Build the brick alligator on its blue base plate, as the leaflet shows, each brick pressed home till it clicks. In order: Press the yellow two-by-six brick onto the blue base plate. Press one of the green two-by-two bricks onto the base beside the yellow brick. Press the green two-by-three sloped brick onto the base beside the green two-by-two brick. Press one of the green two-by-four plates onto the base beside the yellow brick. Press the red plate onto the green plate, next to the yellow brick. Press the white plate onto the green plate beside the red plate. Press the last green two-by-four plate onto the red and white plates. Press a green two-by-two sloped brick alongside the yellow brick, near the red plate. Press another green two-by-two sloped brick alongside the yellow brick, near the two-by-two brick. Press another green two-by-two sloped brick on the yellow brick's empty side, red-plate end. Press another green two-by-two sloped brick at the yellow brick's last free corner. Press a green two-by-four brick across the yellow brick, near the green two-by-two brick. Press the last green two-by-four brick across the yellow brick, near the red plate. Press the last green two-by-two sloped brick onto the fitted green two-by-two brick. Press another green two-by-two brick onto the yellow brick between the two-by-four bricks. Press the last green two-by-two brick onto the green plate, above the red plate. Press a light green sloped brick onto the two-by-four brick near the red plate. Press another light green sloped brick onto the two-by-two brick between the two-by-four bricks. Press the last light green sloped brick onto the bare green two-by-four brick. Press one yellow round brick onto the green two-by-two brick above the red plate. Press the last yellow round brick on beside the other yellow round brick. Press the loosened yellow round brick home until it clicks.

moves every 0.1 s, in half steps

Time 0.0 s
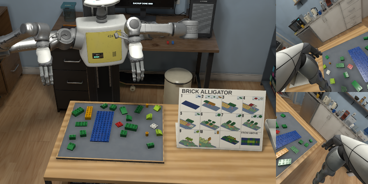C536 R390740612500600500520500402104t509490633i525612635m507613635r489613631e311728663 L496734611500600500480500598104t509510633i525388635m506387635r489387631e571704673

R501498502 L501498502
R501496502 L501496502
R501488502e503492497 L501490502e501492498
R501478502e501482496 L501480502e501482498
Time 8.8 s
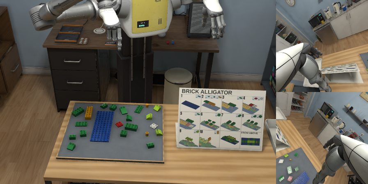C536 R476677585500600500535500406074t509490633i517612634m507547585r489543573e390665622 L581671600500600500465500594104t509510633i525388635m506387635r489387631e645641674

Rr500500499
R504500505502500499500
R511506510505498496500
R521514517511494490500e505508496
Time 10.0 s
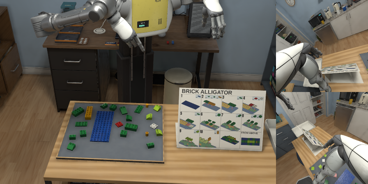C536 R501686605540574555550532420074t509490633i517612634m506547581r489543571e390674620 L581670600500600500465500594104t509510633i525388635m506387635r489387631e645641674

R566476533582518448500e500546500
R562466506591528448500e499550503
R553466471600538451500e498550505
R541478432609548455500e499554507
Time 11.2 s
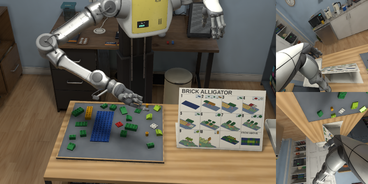C536 R500745548563488424556575535074t509490633i517612634m506547581r489543571e388708630 L581671600500600500465500594104t509510633i525388635m506387635r489387631e645641674

R404724521605574530500e516530497
R435632517583562532500e528518476
R464562508567552530500e539512462
R482522513557542528500e543506455
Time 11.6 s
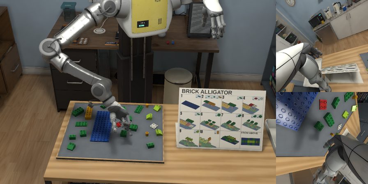C536 R483780550524546415563560550074t509490633i517612634m506547581r489543571e392713628 L581670600500600500465500594104t509510633i525388635m506387635r489387631e645641674

R490504525553534528500e545504455
R494492538551526529500e546502456
R494486549551516529500e546498456
R493482556549500530500e547498458
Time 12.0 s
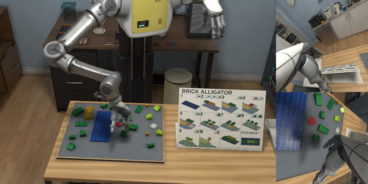C536 R479783559492580441562551560074t509490633i517612634m506547581r489543571e400713620 L581671600500600500465500594104t509510633i525388635m506387635r489387631e645641674

R493478556549482528500e545494459
R495476555548466522500e543488460
R496476553546456514500e540488463
R495472546543454506500
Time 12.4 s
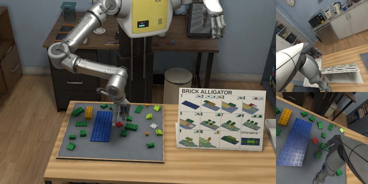C536 R477780572488594468538534586074t509490633i517612634m506547581r489543571e407711614 L582671600500600500465500594104t509510633i525388635m506387635r489387631e645641674

R499470540538456502500
R502470537534460497500
R503470530529466495500
R502472523523472493500
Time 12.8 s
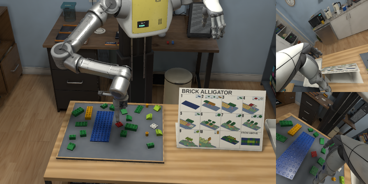C536 R477775580495599487513513598074t509490633i517612634m506547581r489543571e411708609 L581671600500600500465500594104t509510633i525388635m506387635r489387631e645641674

R502478519519478493500e517490485
R502484514514486496500
R502490508508492498500
hold
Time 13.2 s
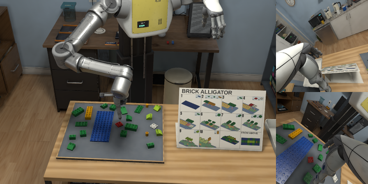C536 R478771583500600499499501600074t509490633i517612634m506547581r489543571e413706608 L581671600500600500465500594104t509510633i525388635m506387635r489387631e645641674

R502498504
hold
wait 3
R502496504
hold
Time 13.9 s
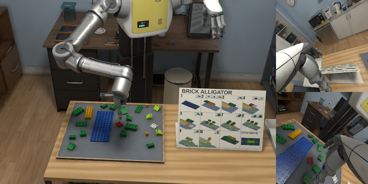C536 R478771584500600500498500600074t509490633i517612634m506547581r489543571e413706608 L581671600500600500465500594104t509510633i525388635m506387635r489387631e645641674

R502496504
hold
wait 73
R496502506500504500500t501505501i500491502
R489508510500512500500t501509501i499487502
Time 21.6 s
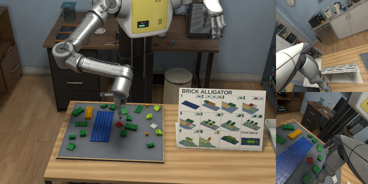C536 R478771584500600500499500600072t509491633i517610634m506547581r489543571e413706608 L582671600500600500465500594104t509510633i525388635m506387635r489387631e645641674

R473514522500528500500t502511500i500486501
R457518536500544500500t502510500i500489500
R443524547499558498500t502509500i500490500
R433530554499568498500t502510500i500490500
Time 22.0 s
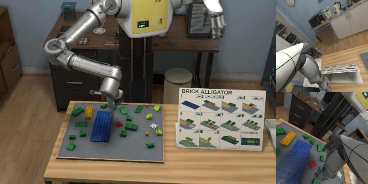C536 R471774589500600500524500597052t511503634i516595636m506547581r489543571e399705617 L582671600500600500465500594104t509510633i525388635m506387635r489387631e645641674

R427536556500574500500t502511500i500489500
R427538556502574499500t502511500i500489500
R429538556501574497500t502510500i500496500e422448588
R431538555499574498500t501503500e433436582
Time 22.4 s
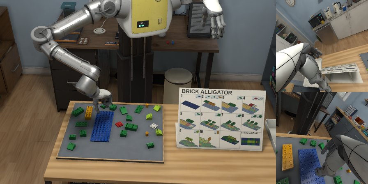C536 R456783601500600501571500571032t513516634i516581636m506547581r489543571e380697636 L581670600500600500465500594104t509510633i525388635m506387635r489387631e645641674

R429530556500574500500t500504500i501492499m500500499r500500499
R430524557500572500500t500497500i500498500r500500501
R438522551497564499500t500501500i499499500r500500501
R449522542497554499500t500501500i499500500
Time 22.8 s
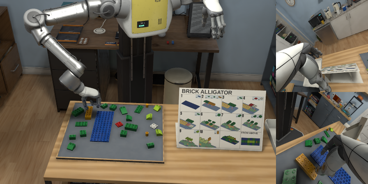C536 R441789612500600501597500524028t513519634i517578635m507547580r489543571e370681651 L581670600500600500465500594104t509510633i525388635m506387635r489387631e645641674

R468520526500536500500t501512499i501489498m500500499r500500498
R484518514500516500500t500501500i500501500m500500501r500500499
R494510507500506500500t500501500i500501500m500500501
Ri499506501r500500501
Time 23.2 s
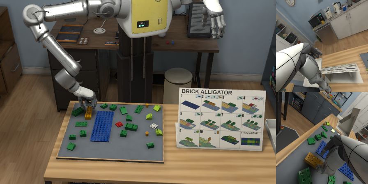C536 R434794617501600501600499501023t514523634i517577635m507547580r489543571e369678654 L581671600500600500465500594104t509510633i525388635m506387635r489387631e645641674

R501498502t500499500
hold
hold
hold
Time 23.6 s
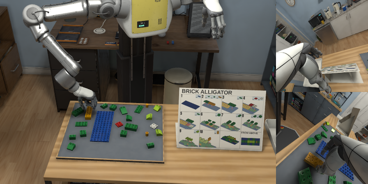C536 R434794617501600501600499501025t514522634i516579636m507547580r489543571e369678654 L581671600500600500465500594104t509510633i525388635m506387635r489387631e645641674

R500504500498504501500
R497510499498506501500
R498518501498504501500
R500522500
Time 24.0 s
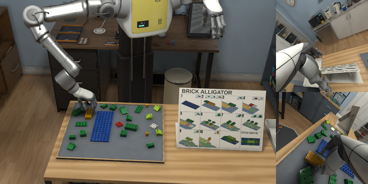C536 R434797616500600500600500498025t514522634i516579636m507547580r489543571e369680655 L581671600500600500465500594104t509510633i525388635m506387635r489387631e645641674

R500520500
R501516502
R502510504
R500504504
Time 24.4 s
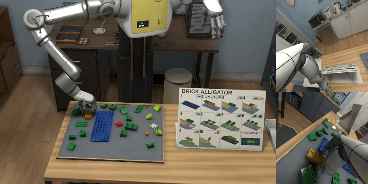C536 R434801616500600500600500498025t514522634i516579636m507547580r489543571e369684655 L581671600500600500465500594104t509510633i525388635m506387635r489387631e645641674

hold
R501500502
Rt500502500i500498500
Rt501505501i500494500
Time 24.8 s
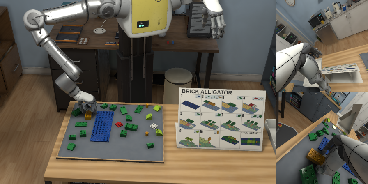C536 R434801616500600499600500498024t514522634i516579636m507547580r489543571e369685655 L581671600500600500465500594104t509510633i525388635m506387635r489387631e645641674

hold
Rt501504500i500494500
Rt501506500i500494500
Ri500494500
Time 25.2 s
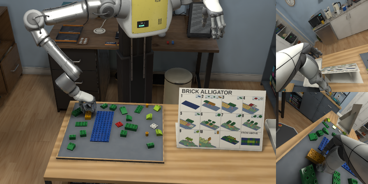C536 R434801616500600499600500498016t515527635i516573636m507547580r489543571e369684655 L581671600500600500465500594104t509510633i525388635m506387635r489387631e645641674

Rt501506498i501493498
Rt501517495i502483494m500500497r500500497
Rt502527491i504474490
Rt503529490i504473490m500500496r500500497
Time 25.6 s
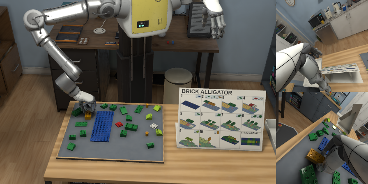C536 R434801616500600499600500498014t515528634i516570635m507547578r489543569e369684655 L581671600500600500465500594104t509510633i525388635m506387635r489387631e645641674

R501494502t503530490m500500497r500500497
R505482497t503529490i505473490m500500497r500500497
R512472492t503529490m500500497r500500497
R527474474500502500500t503529490m500500497r500501497
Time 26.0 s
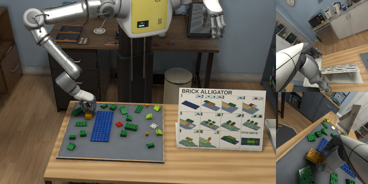C536 R435799615500600499600500498014t515529634i517571635m507547575r489543566e369682654 L581671600500600500465500594104t509510633i525388635m506387635r489387631e645641674

R547482454500504500500t503528490m500500497r500501497
R561492436500504500500t503528490m500500497r500501497
R568496428500504500500t503528490m500500497r500501497
R563496433498504501500t503528490i502472489m500500497
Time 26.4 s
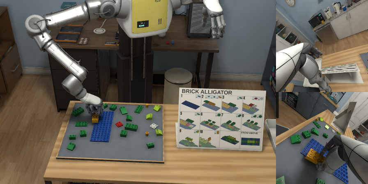C536 R445796604500600500600500496013t515530634i519571636m507547571r489545562e372692648 L581671600500600500465500594104t509510633i525388635m506387635r489387631e645641674

R554496446498504501500t503528491m500501498r500501499e526546466
R536500468t503528490m500501498r500502499e519530475
R518502487t503528490m500501499
R505502497t503528490
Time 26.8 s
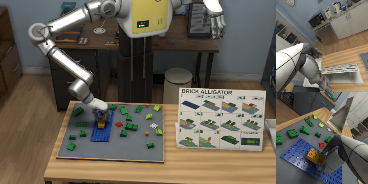C536 R455797593499600500600501494014t515529634i516571635m507548568r489547560e376699643 L581671600500600500465500594104t509510633i525388635m506387635r489387631e645641674

R502498499t503528490
Rt503528490
Rt503528490
Rt503528490
R502500504499500498500t503528490
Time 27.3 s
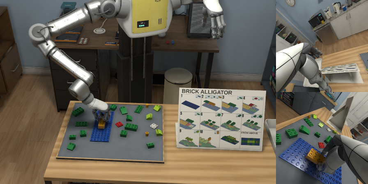C536 R455797593500600500600500494014t515529634i516571635m507548568r489547560e377699643 L581671600500600500465500594104t509510633i525388635m506387635r489387631e645641674

R501504502498500496500t502528490
R501506502t502528490
R502506504t502528490
R502506504t502528490
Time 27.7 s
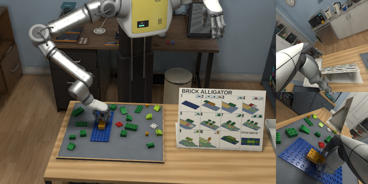C536 R455798593501600499600499494014t515529634i516571635m507548568r489547560e377700643 L581671600500600500465500594104t509510633i525388635m506387635r489387631e645641674

R501506502t502528490
R501504502t502528490
Rt502528490
Rt502528490
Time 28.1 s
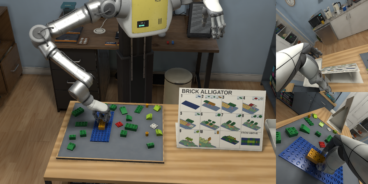C536 R455799593501600499600499494014t515529634i516571635m507548568r489547560e377701643 L581670600500600500465500594104t509510633i525388635m506387635r489387631e645641674

Rt502528490
Rt502528490
Rt502528490
R501504502t502528490
R501508502t502528490
R501510502t502528490
R501512502t502528490
R501514502t502528491
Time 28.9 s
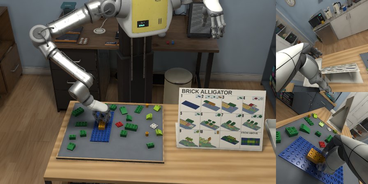C536 R455799593501600499600499494014t515529634i516570635m507548568r489547560e377701643 L581670601500600500465500594104t509510633i525388635m506387635r489387631e645641674

R501514502t502528491
Rt503529491
Rt503529491
Rt503529491
Rt503529491
R499504503t503529491
R499498503t502522493i503480493
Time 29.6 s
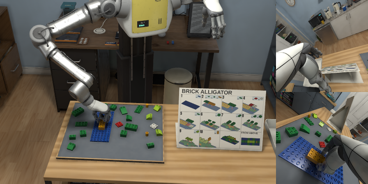C536 R455799593501600499600499494014t515529634i516570635m507548568r489547560e377701643 L582671600500600500465500594104t509510633i525388635m506387635r489387631e645641674

R501498502t500507498i501493498
Rt500499500i500499500
Ri500501500
Rt500499500
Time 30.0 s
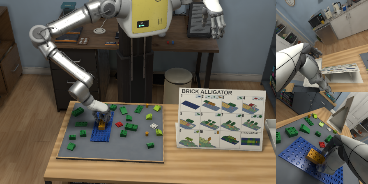C536 R455799593501600499600499494018t515527634i516572635m507548568r489547560e377701643 L581670600500600500465500594104t509510633i525388635m506387635r489387631e645641674

hold
Rt499497500i500502500
Rt499497500i500503500
hold
Rt500499500i500502500m500499504r500498504
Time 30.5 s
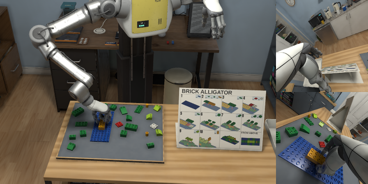C536 R455799593501600499600499494022t514523634i516575635m507548568r489547560e377701643 L581671600500600500465500594104t509510633i525388635m506387635r489387631e645641674

R502494504t500501500m500498507r500499505
R501484502i500501500m500499509r500499506
R501474502i500501500m500500507r500499506
R500474504m500500505r500499505
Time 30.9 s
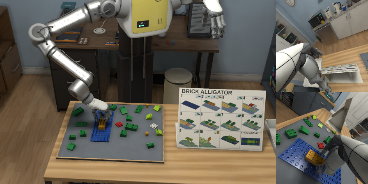C536 R455796593501600499600499494021t514524634i516577635m507547577r489545567e376699643 L581671600500600500465500594104t509510633i525388635m506387635r489387631e645641674

R500480504501500502500t500501500i500499500m500500504r500498505
R499486503t501504500i500495500
R501488502
Rt501504500i500495500
